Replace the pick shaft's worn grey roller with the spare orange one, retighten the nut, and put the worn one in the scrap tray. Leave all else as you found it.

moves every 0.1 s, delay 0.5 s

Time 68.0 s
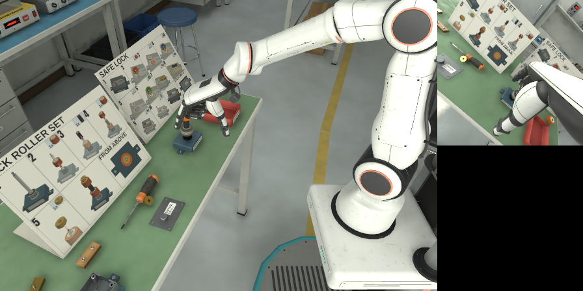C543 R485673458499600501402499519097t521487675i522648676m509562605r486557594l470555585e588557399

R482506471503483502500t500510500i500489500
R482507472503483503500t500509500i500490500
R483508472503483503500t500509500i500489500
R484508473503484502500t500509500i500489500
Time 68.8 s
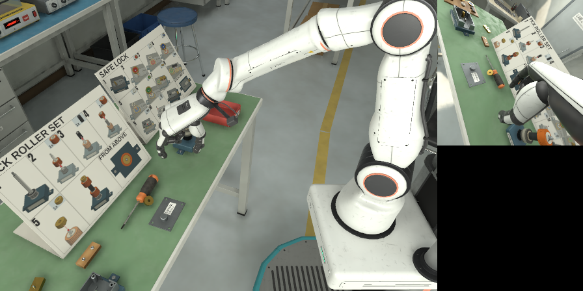C543 R470676436493599512403496474051t521518677i522618678m509562605r486557594l470555585e581559400

R484515476503484503500t500502499i500494499m500500499r500500499l500500499
R484517478503483502500t500502500i499498500m500500501r500499500l501500500
R483519481503484502500i499500500m500500501r500499500
R486517486503487502500r500500501
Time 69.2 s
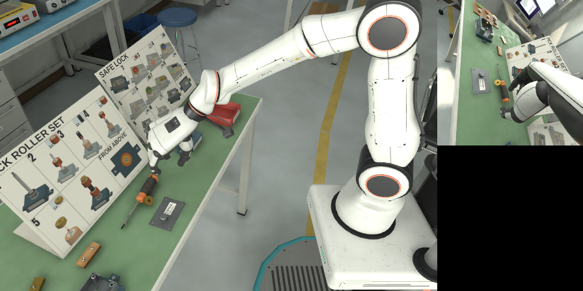C543 R461681423486598517415497448031t521530677i522603679m509562605r486557594l470555585e575560400

R490515491502490502500
R496508497501494501500
hold
hold
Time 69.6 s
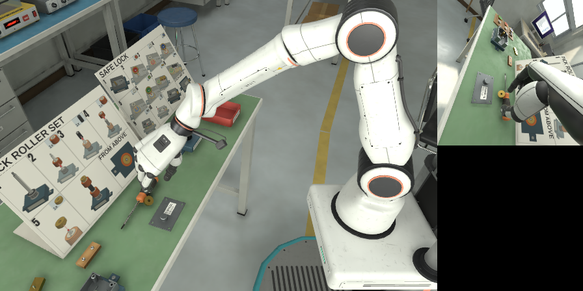C543 R454687412479596518431499428025t521534676i522598678m509562605r486557593l470555584e565564401

hold
R499503501
R497508502
R497511502
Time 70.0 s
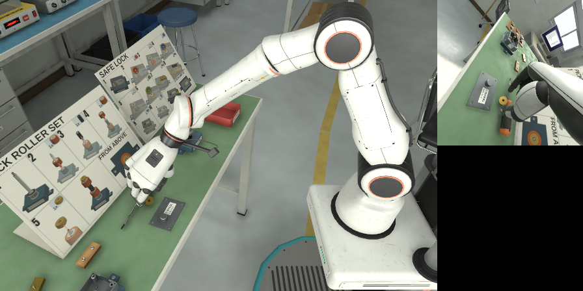C543 R449694408475595518443501418026t521534677i521600678m509562606r486557594l470555585e558568403

R497512503
R497511502
R498509502499500501500t500504500i500496500
R499505501t500509500i500490500
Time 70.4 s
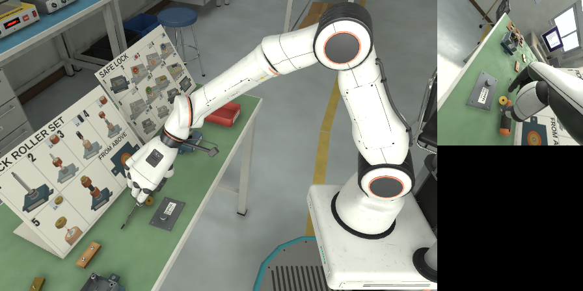C543 R449693408475595518443500418026t521534677i521600678m509562606r486557594l470555585e557568403

R500502501t500513500i501487500
R501501500t500512500i501487500
R501501500t500502499i500497499m500500499r500500499
Rt501505497i501493497m500500497r500501497l500500498
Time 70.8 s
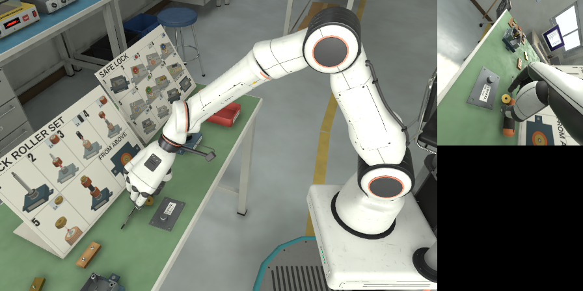C543 R447699409475595518443500418026t521534677i521600678m509562606r486557594l470555585e553571404

Rt501510496i501489495m500499495r500500496l500500496
Rt501511497m500500495r500500496l501500496
Rt501512497i501489497m500500495r500500496l501501496
Rm500500495r500500496l501501496
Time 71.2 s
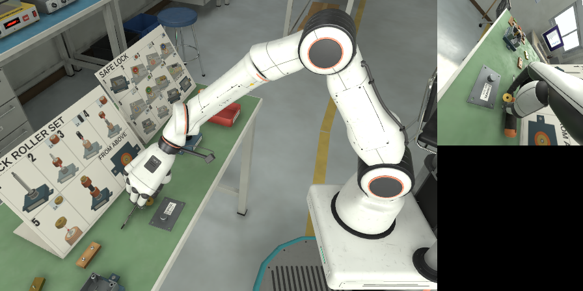C543 R446701409474595517443499418011t521543677i522589679m509562606r486557594l470555585e552571405

Rm500500496r500501496
Ri502489497m500500496r500501496l500501497
R501496500m500500496r500501496l500501497
R502493500500501500500m500500496r499501496l500501497
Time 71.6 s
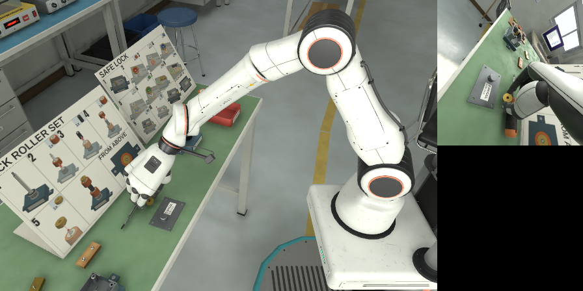C543 R446702409474595517443499418010t521543676i522587677m509562601r486557590l470556581e552572405

R504486501498505499500m500500496r499501497l500501497
R507480504495509498500
R512478510492513498500m500501497r500502498l500501498
R517481515491515498500
